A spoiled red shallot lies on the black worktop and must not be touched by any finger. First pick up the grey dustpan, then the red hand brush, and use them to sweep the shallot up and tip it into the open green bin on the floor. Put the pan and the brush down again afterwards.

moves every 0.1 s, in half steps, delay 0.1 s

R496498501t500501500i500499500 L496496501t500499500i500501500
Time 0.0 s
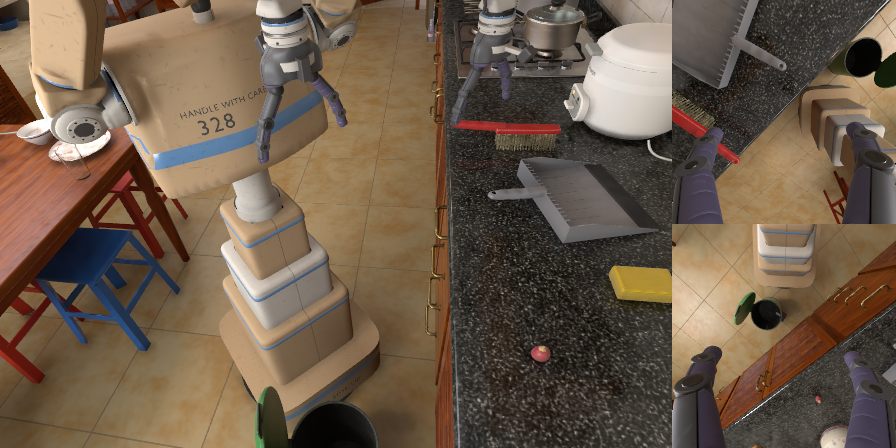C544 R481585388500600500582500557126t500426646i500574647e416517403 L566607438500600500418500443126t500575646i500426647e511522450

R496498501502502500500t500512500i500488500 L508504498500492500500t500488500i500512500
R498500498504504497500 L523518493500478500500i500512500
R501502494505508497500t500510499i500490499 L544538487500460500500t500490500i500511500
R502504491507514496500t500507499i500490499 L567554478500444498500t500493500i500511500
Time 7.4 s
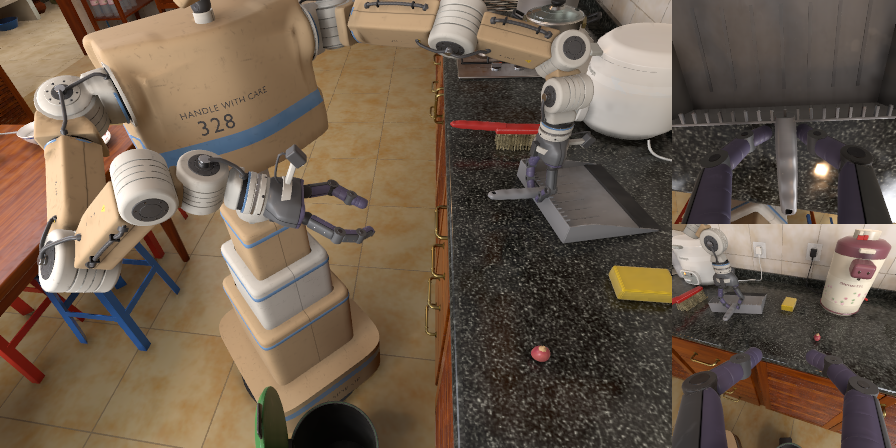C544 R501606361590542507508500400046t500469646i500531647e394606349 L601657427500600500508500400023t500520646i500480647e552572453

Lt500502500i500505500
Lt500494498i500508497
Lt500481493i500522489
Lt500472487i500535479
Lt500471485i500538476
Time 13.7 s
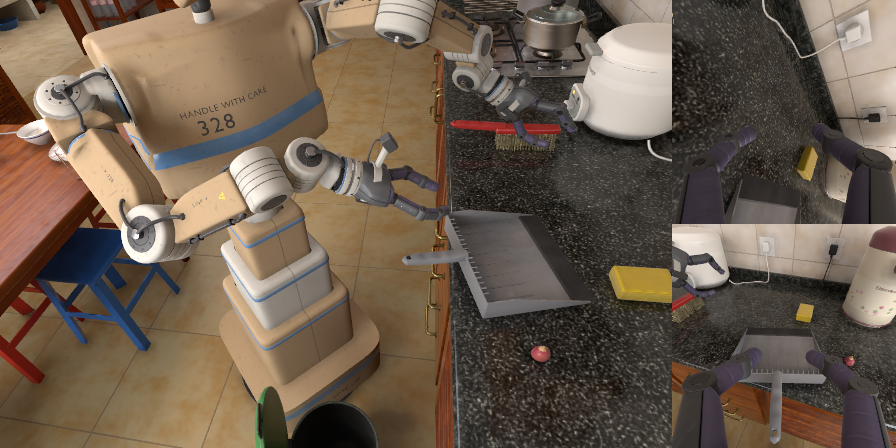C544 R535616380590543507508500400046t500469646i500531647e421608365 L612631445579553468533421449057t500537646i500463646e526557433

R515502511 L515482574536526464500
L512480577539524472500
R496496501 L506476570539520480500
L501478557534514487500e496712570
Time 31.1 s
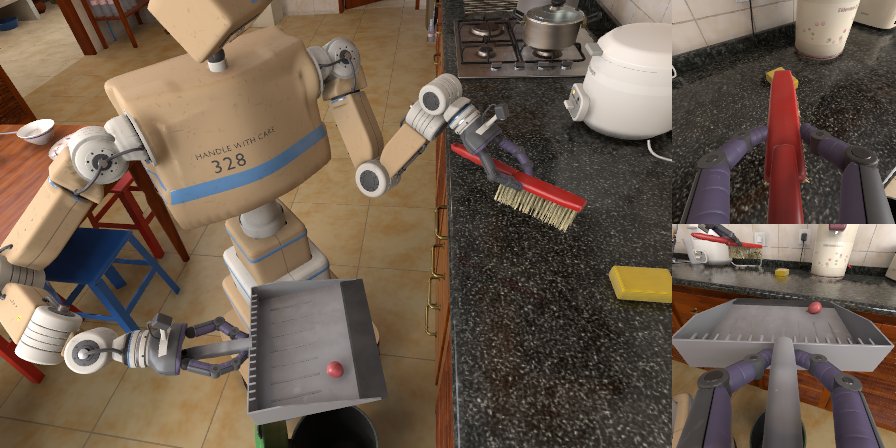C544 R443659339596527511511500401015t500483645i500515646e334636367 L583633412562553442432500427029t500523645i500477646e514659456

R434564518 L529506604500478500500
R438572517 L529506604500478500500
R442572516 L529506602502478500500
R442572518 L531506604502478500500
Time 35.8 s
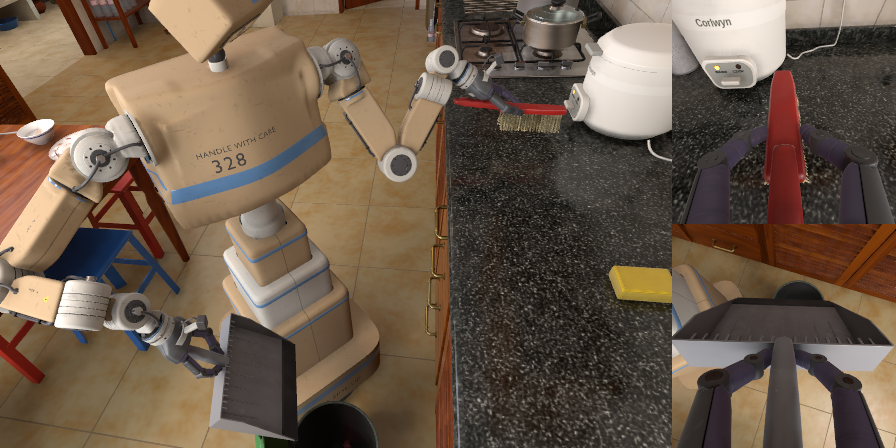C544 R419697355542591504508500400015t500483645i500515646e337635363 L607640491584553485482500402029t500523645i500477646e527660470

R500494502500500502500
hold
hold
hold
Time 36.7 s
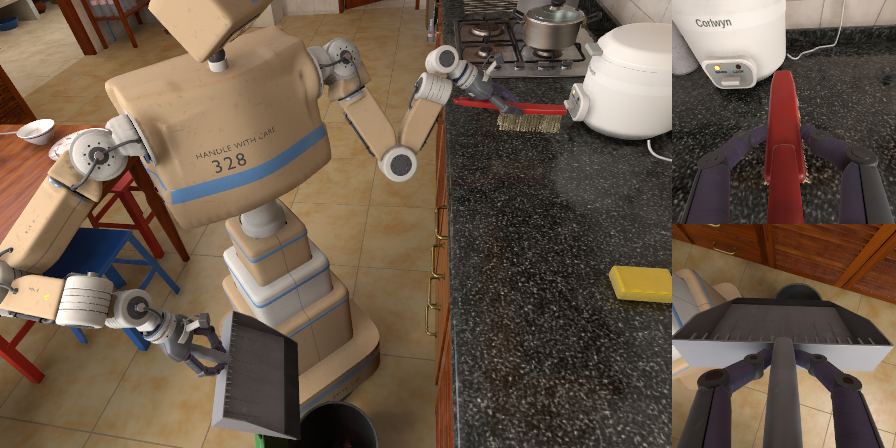C544 R421694354545589505508501400015t500483645i500515646e339633361 L607640491584553485482499402029t500523645i500477646e527660470

R534426479503498463500
R540416476504498458500
R540416476504498458500
R542416475504500458500
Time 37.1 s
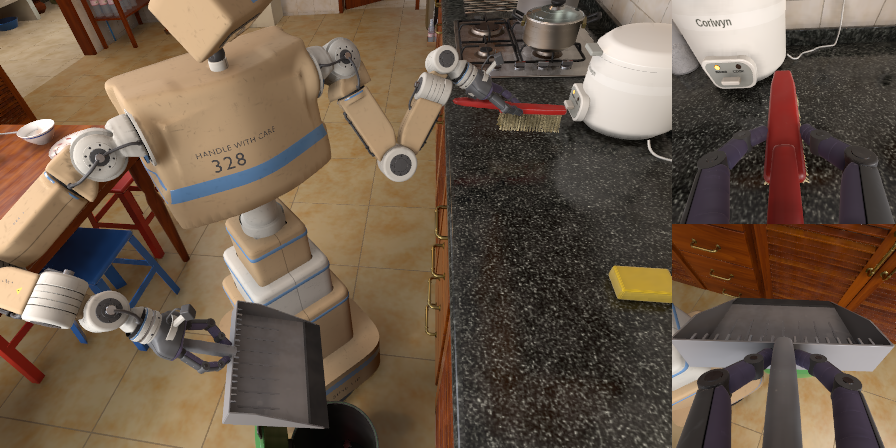C544 R430677349567574507510501400015t500483645i500515646e333627362 L607640491584553485482499402029t500523645i500477646e527660470

R544418475506500458500
R548416474506498458500
R554422473504498460500
R563426471503500463500
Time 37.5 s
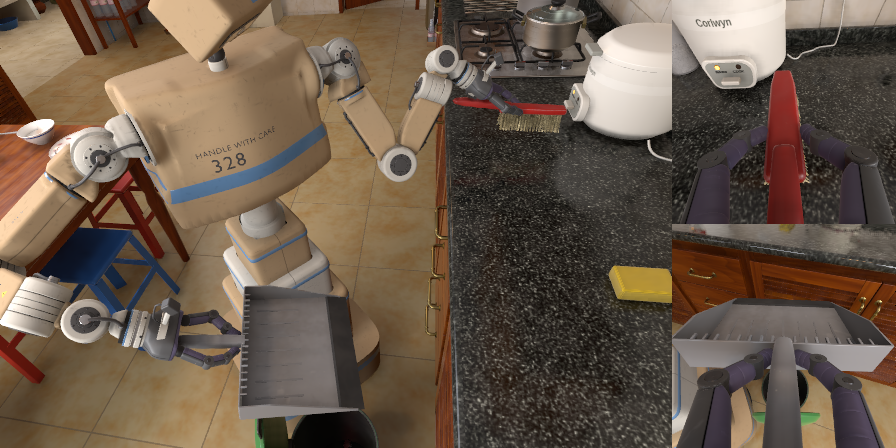C544 R440659343586551510511501401015t500483645i500515646e332627363 L607640491584553485482499402029t500523645i500477646e527660470

R574438473502500469500
R582448473503500475500
R589458474502500479500
R593468475501500485500
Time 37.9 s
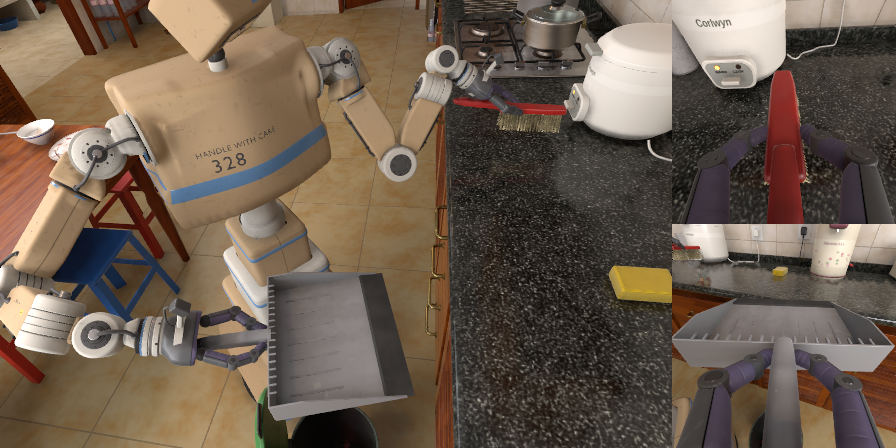C544 R458647336594532511512501401015t500483645i500515646e344635359 L607640491584553485482500402029t500523645i500477646e527660470

R595480476500500492500
R596488478
R598492482
R600494488
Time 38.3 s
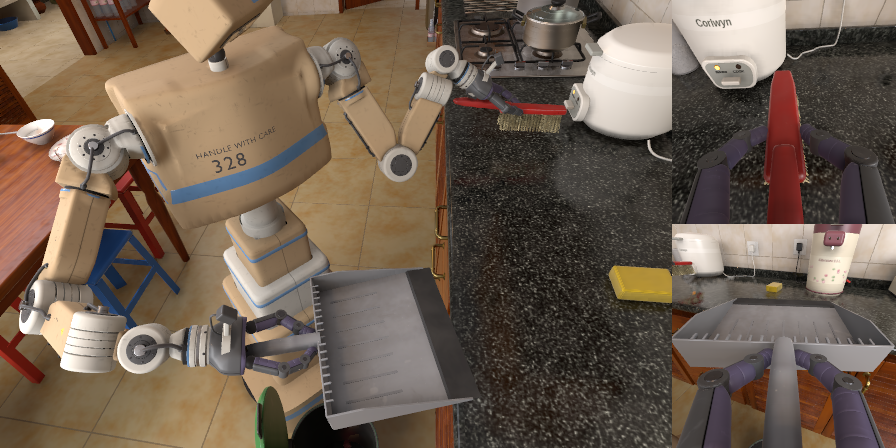C544 R479643330596527512513500401015t500483645i500515646e365637352 L607640491584553485482500402029t500523645i500477646e527660470

R603496493500504500500
R600496500500508502500
R600494510498510502500
R599494523499514504500
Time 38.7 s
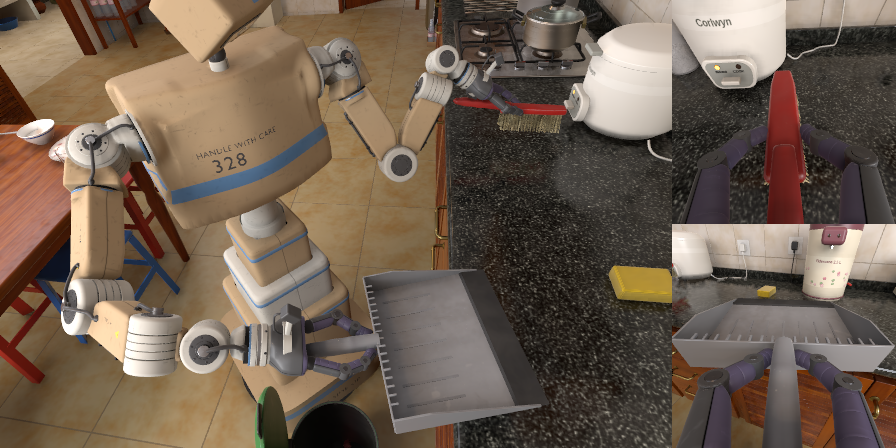C544 R502642329596528510510501400015t500483645i500515646e386634350 L607640491584553485482499402029t500523645i500477646e527660470

R595496534499516506500
R590496543499518506500e577492525
R588494553500522508500e578492531
R585492558500524508500e581490538
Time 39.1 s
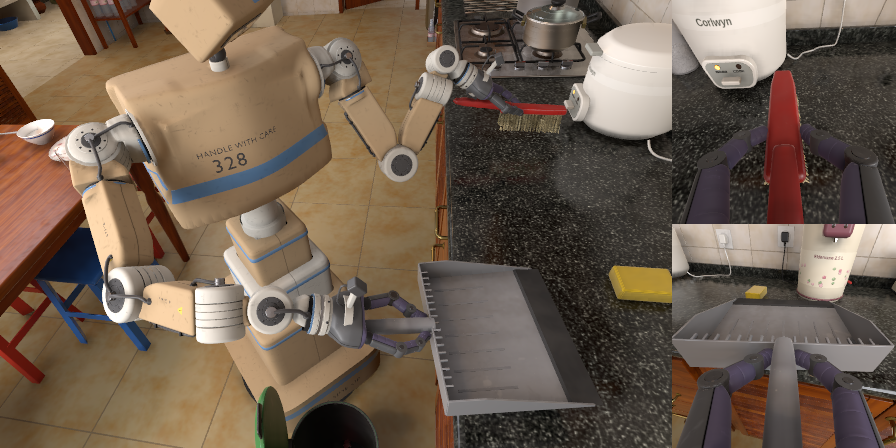C544 R523642336594533499499501400015t500483645i500515646e404632354 L607640491583553485482499402029t500523645i500477646e527660470

R579504557502522508500 L496506503
R570524551502518510500 L496524501
R544548536500514510500 L496542499
R516566517500508510500 L496554501
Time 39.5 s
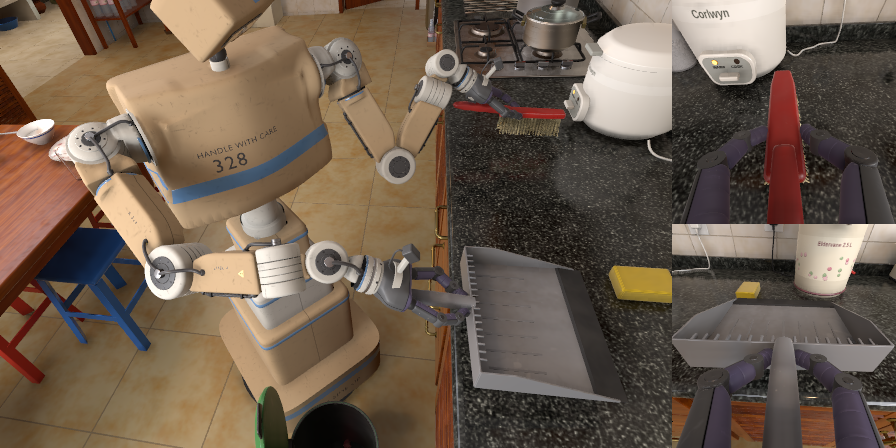C544 R541646347590541486485501401015t500483645i500515646e421630363 L607644491583553485482499402029t500523645i500477646e525660468

R497566505502504512500 L496550501
R492546502502500512500 L496534501
R493524504500500510500 L496518503
R495508503 L496506503
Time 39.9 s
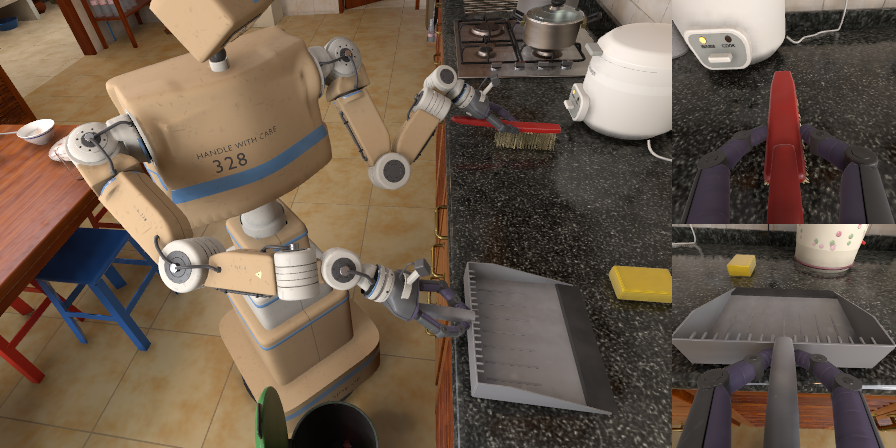C544 R541658348586548485482500402015t500483645i500515646e425631367 L607654491584553484482499402029t500523645i500477646e520658458

R496500501500500502500
hold
L496496501502500500500
hold
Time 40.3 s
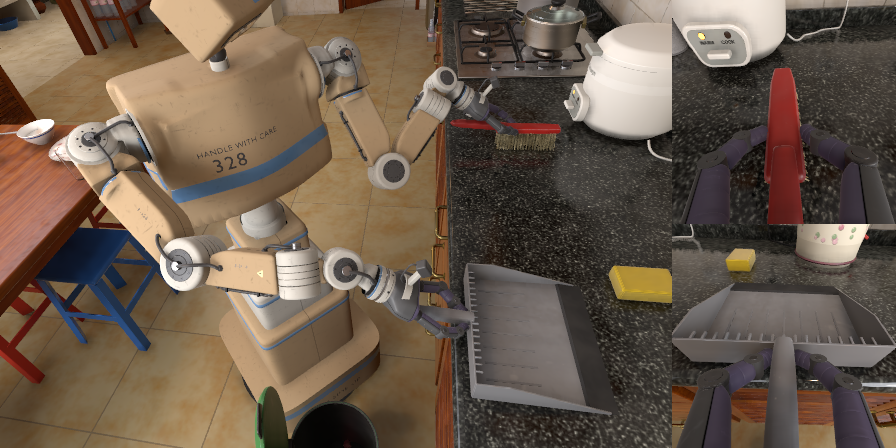C544 R541659348585550485482500402015t500483645i500515646e425631368 L607655491584553485482500402029t500523645i500477646e520657457

hold
R496500501t500514494i500478490 L496498503t500485495i500523491
R496502501t500499500i500499500 L495500503t500499500i500501500
Rt500498500i500502500 Lt500502500i500498500
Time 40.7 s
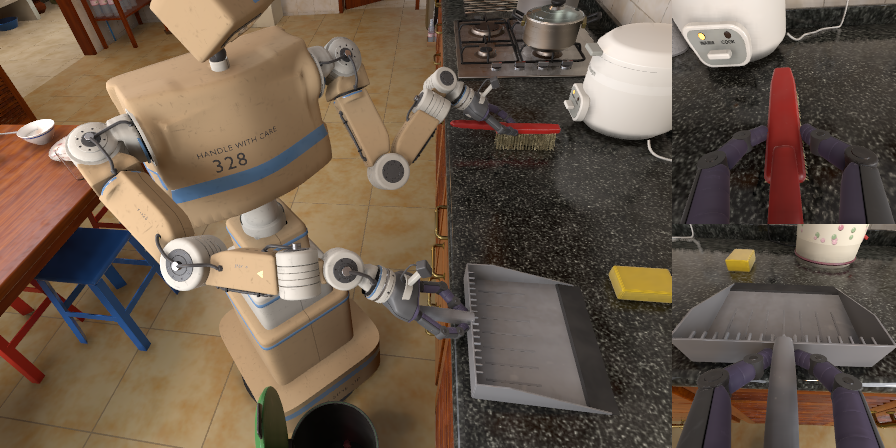C544 R541659348585550485482500402016t500483645i500515646e425631368 L607655491584553485482500402030t500524645i500477646e519658457

R495500503t500497500i500504500 L496496501t500504500i500496500
R493482504t500490500i500512500 L498484500t500510500i500490500
R488460502t500477501i500526500 L498466502t500524500i500477500
R482440502i500523500e496478480 L498448502t500520500
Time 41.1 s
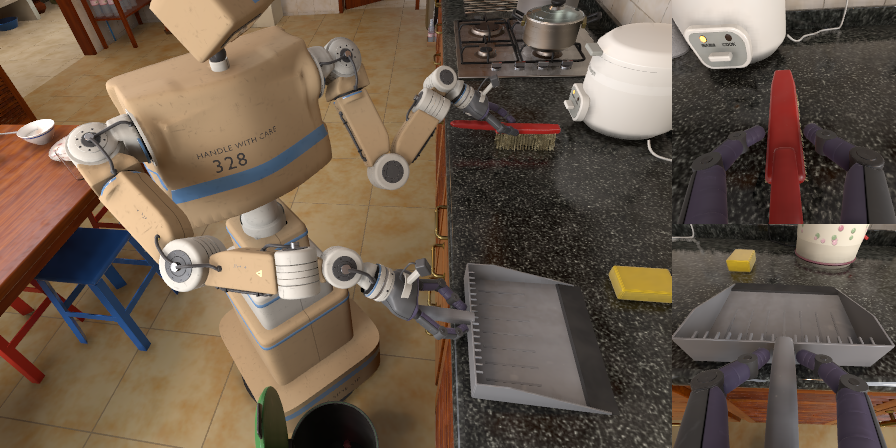C544 R541657348585550485482500402033t500474645i500524646e425631367 L607653491584553485482500402046t500532646i500469646e519658459

R478426504i500514500e496472478 L498432500t500512500
R475416505e498470480 L498426500
R473416506 L498428500i500498500
R476432503 L498440500
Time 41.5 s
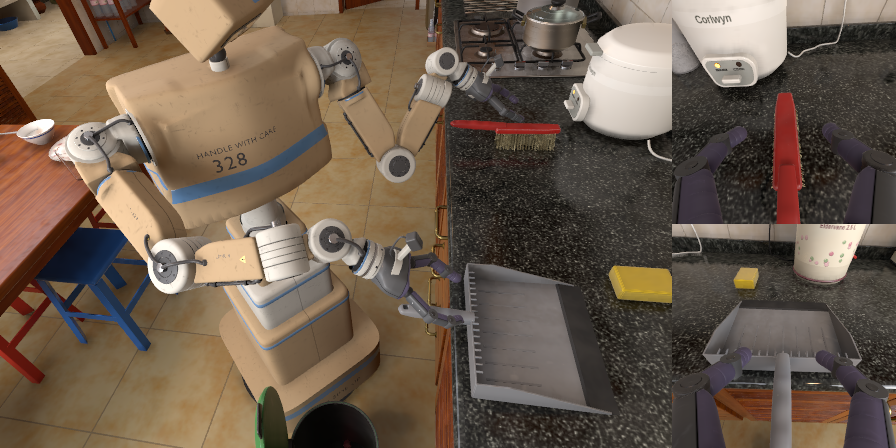C544 R536642349585550485482500402068t500457646i500542647e423627363 L607640491583553486483500402080t500549646i500452646e526661470

R482452502 L498458500
R490474502 L496476499
L496490501
hold
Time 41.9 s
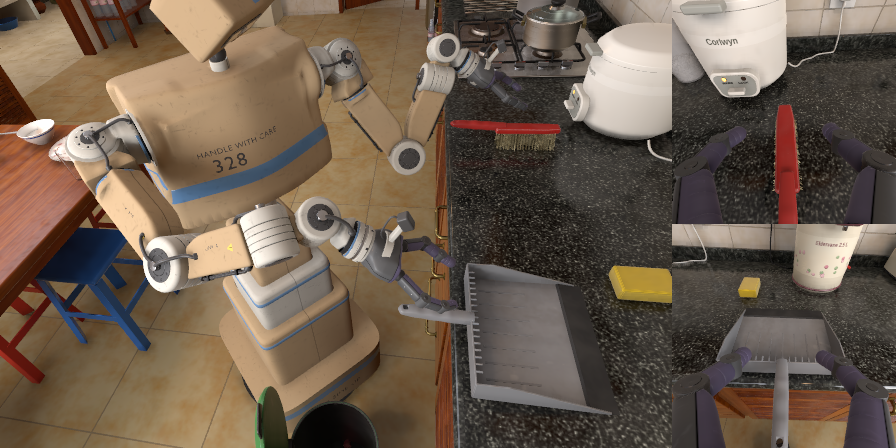C544 R534634349585550485482500402068t500457646i500542647e423623361 L607632491584553485482500402081t500549646i500452646e533658475

hold
R496496501
hold
R494496499 L496496499
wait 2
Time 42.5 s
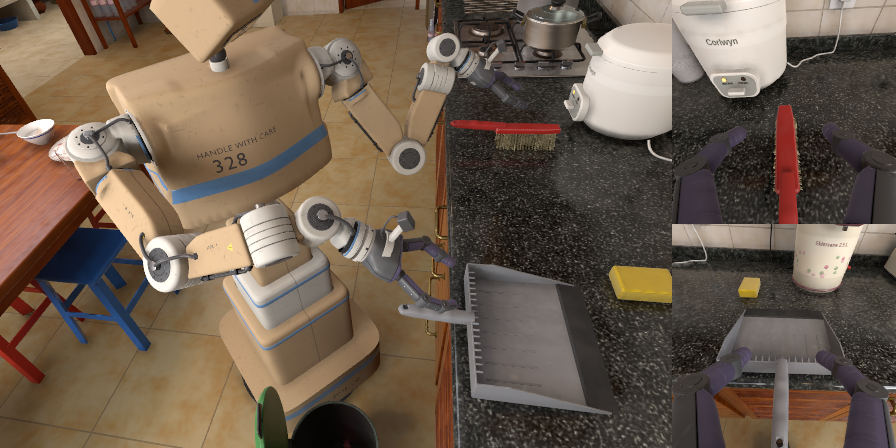C544 R534633349585550485482500402068t500457646i500542647e423623361 L607632491584553485482500402081t500549646i500452646e533658475

hold
hold
hold
hold
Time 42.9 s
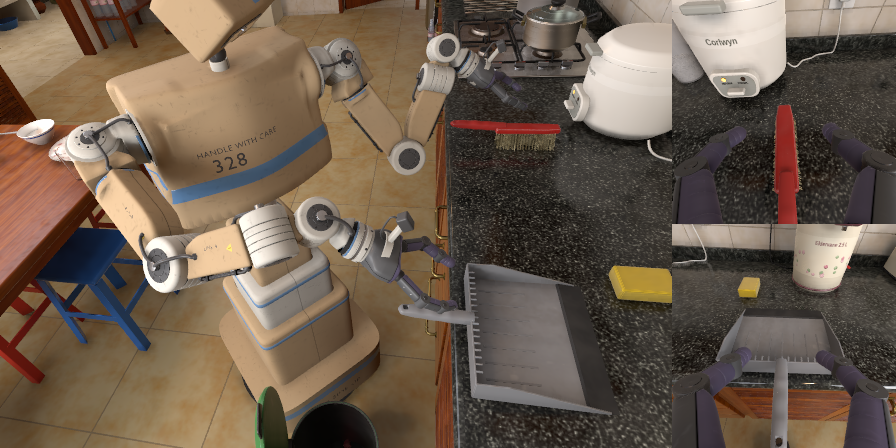C544 R534633349585550485482500402068t500457646i500542647e423623361 L607632491584553485482500402081t500549646i500452646e533658475

hold
hold
hold
hold
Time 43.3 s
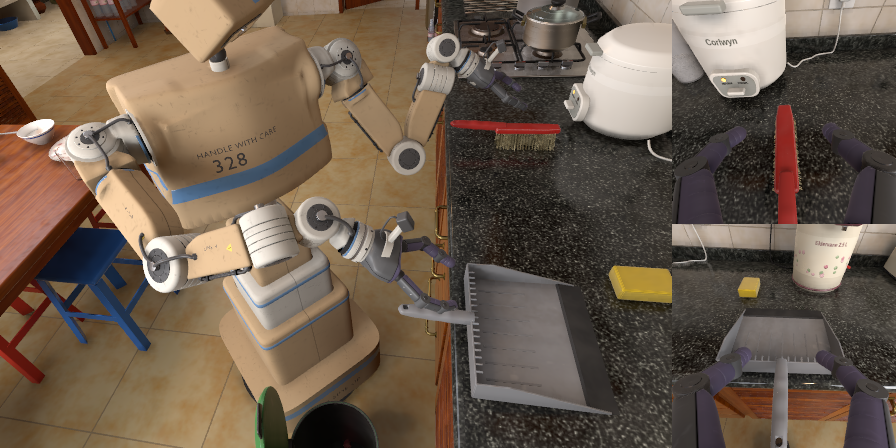C544 R534633349585550485482500402068t500457646i500542647e423623361 L607632491584553485482500402081t500549646i500452646e533658475

done
